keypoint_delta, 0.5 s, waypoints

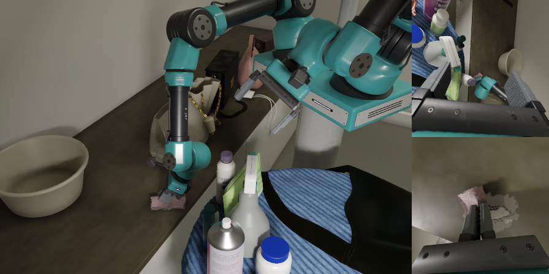R -133 880 971, -51 86 -1, -1 0 100, 5. L 109 418 724, -67 69 -26, -71 -51 49, 94. Camera 903, 0 55 83, 100 0 0

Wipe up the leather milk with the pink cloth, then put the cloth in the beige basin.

R480503554499500508499500497 L500500500
